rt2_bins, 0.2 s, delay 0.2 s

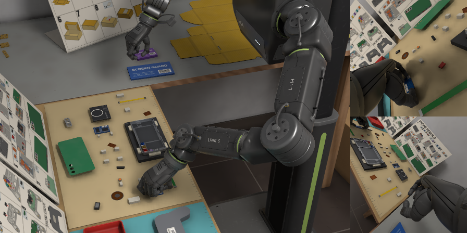R 389 -268 128, 0 0 -100, 93 36 0, 7, tips 15 25 91, 15 54 91, 6 36 62, -8 34 55, -18 33 50. L 477 220 -2, 0 0 -100, -100 -5 0, 19, tips 14 -16 90, 14 -60 92, 5 -36 62, -8 -34 56, -18 -33 50. Base. Camera 749 1248 1084, -24 -75 -61, -95 31 0

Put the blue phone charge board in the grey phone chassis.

0 128 128 128 128 128 128 232 128 128 128 128 128 128 128 128 128 128 128 128 128 128 128 128 128 132 128 128 128 207 128 128 128 128 128 128 128 128 127 128 128 127 128 128 128 128 128 128
